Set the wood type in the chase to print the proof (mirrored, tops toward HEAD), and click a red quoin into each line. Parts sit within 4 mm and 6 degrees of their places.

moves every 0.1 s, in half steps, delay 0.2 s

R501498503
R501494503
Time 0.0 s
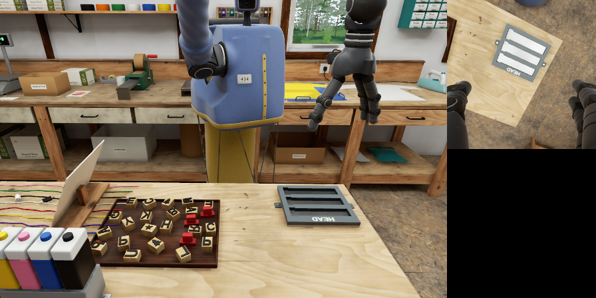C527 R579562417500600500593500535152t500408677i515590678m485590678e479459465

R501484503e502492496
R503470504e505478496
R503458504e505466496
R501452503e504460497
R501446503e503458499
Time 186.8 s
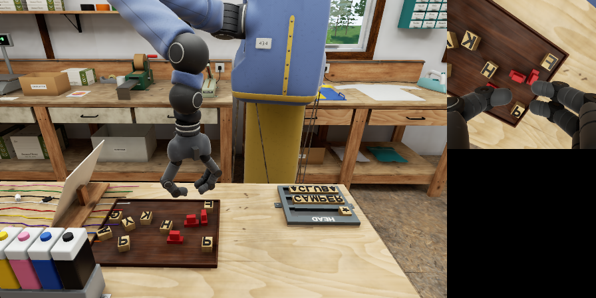C527 R477611403501600500588499548025t500475659i515523660m485522660e415474478

R381528493499488502500e454540534
R396532494499490502500e460552528
R419534495499492502500e473550517
R441536495499494502500e484540509
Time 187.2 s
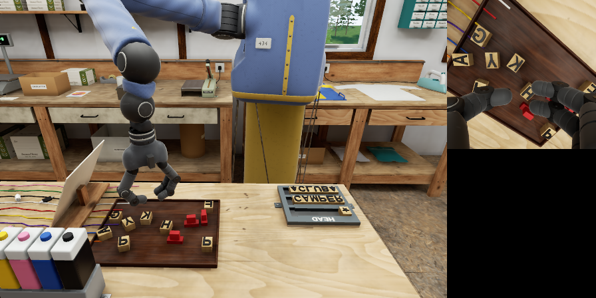C527 R449616400501600500583499556025t500475659i515523660m485522660e403481487

R462532498499496502500e496528498
R481526501
R496516503499498502500
R502506501
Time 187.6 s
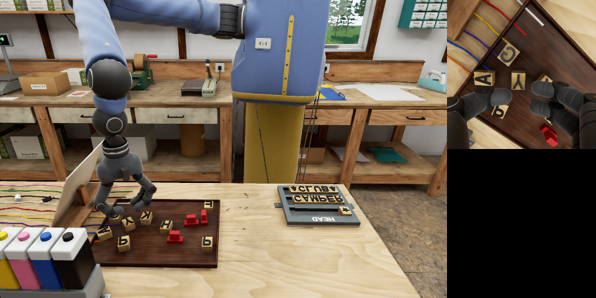C527 R435624399500600500580499560025t500475659i515523660m485522660e398489490

hold
hold
hold
hold
hold
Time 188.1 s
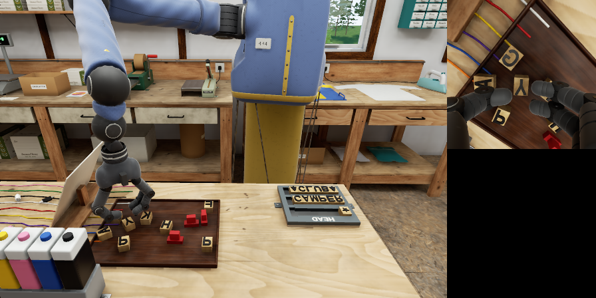C527 R434627399500600500579500561025t500475659i515523660m485522660e398491490

R504494502
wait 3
R502506501
R502516501500498500500
R502522501
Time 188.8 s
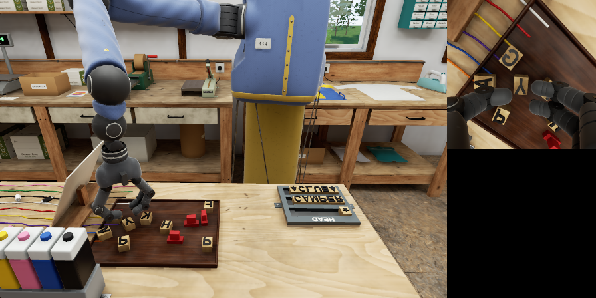C527 R434626399500600500579500561025t500475659i515523660m485522660e398490490

R501520503
R501518503
R501512503
R504506502
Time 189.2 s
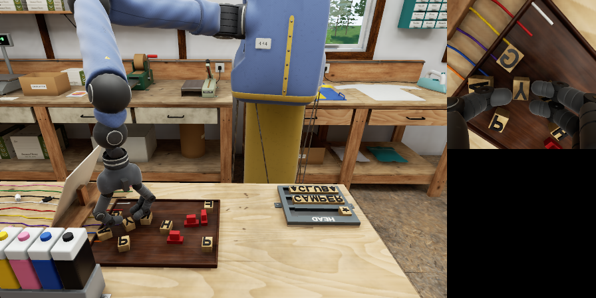C527 R434631399500600500579500562025t500475659i515523660m485522660e398493489

R504502502
hold
Rt500505499i500495499m500496500
Rt500506499m500495500
R502498501i500495499
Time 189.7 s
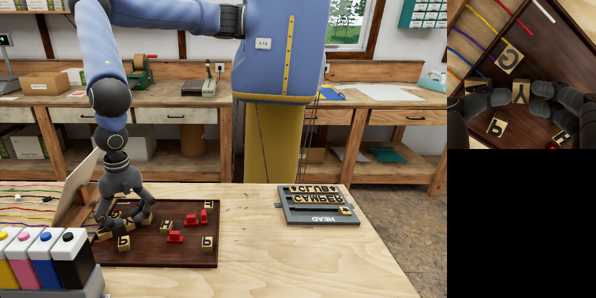C527 R434633399500600500579500562025t500475659i515523660m485522660e399495489

Rt500499500i500499500m500499500
Rt500501498i500498499m500498499
Rt500504497i500497498m500496498
Rt500506497i500496498m500496498
R504492502
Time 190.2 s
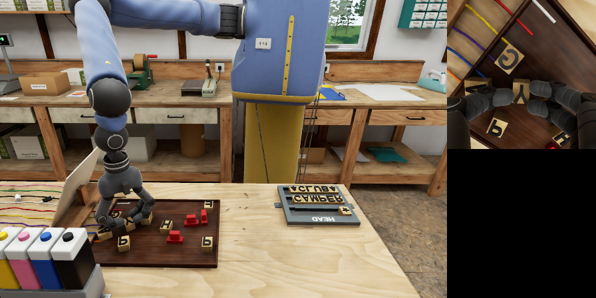C527 R434633399500600500579500562019t500478659i515519660m485519660e399495489

R504486502i500495498m500495498
R502476501t500507497
R502468501
R502460501
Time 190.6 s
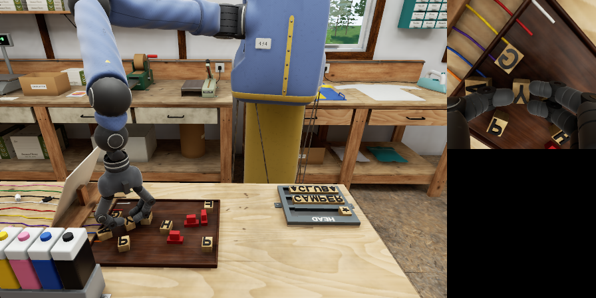C527 R434633399500600500579500562019t500478659i515519660m485519660e398494489

R502460501
R502474501
hold
hold
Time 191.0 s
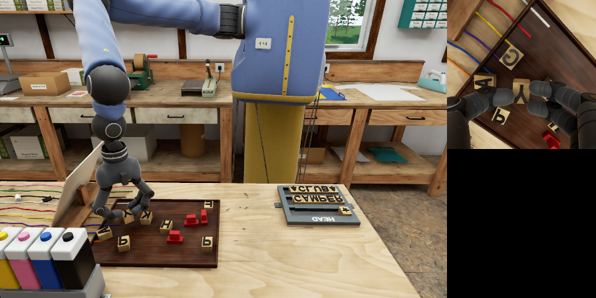C527 R434625399500600500579500562018t500479659i515519660m485519660e398491491

R506486501500502500500e505494496
R514472503500504500500e507484495
R534460505500506500500e507484495
R557456508500508500500
